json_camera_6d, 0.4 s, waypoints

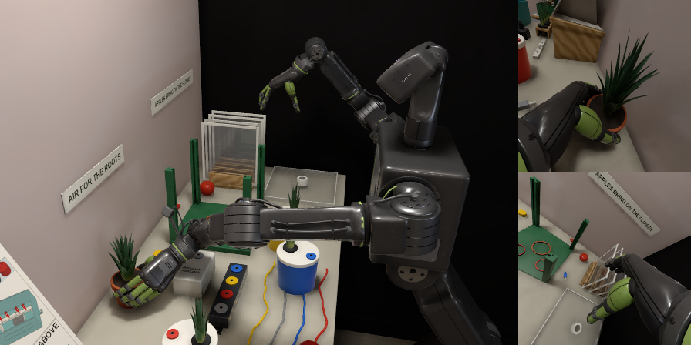R 69 -214 1548, -2 90 44, -98 -10 17, 96, tips 15 -12 123, 21 106 124, 4 106 125, -13 107 122, -28 104 102. L -330 279 1173, -80 46 38, 18 -43 89, 80, tips 15 1 125, 21 -97 126, 4 -90 125, -12 -89 122, -27 -91 108. Base. Camera 835, 2 -90 -44
{"right": {"position": [0.069, -0.214, 1.548], "rotation": [-0.194, 0.431, -0.881, -0.981, -0.102, 0.166], "gripper": 0.096, "thumb": [0.015, -0.012, 0.123], "index": [0.021, 0.106, 0.124], "middle": [0.004, 0.106, 0.125], "ring": [-0.013, 0.107, 0.122], "little": [-0.028, 0.104, 0.102]}, "left": {"position": [-0.330, 0.279, 1.173], "rotation": [-0.568, -0.780, -0.261, 0.180, -0.427, 0.886], "gripper": 0.080, "thumb": [0.015, 0.001, 0.125], "index": [0.021, -0.097, 0.126], "middle": [0.004, -0.090, 0.125], "ring": [-0.012, -0.089, 0.122], "little": [-0.027, -0.091, 0.108]}, "base": [0.000, 0.000, 0.000]}

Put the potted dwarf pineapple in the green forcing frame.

{"right": {"position": [0.069, -0.214, 1.548], "rotation": [-0.194, 0.431, -0.881, -0.981, -0.101, 0.167], "gripper": 0.096, "thumb": [0.015, -0.012, 0.123], "index": [0.021, 0.106, 0.124], "middle": [0.004, 0.106, 0.125], "ring": [-0.013, 0.107, 0.122], "little": [-0.028, 0.104, 0.102]}, "left": {"position": [-0.330, 0.274, 1.170], "rotation": [-0.569, -0.780, -0.262, 0.179, -0.428, 0.886], "gripper": 0.061, "thumb": [0.016, -0.024, 0.125], "index": [0.021, -0.083, 0.127], "middle": [0.004, -0.080, 0.125], "ring": [-0.012, -0.089, 0.122], "little": [-0.028, -0.092, 0.108]}, "base": [0.000, 0.000, 0.000]}
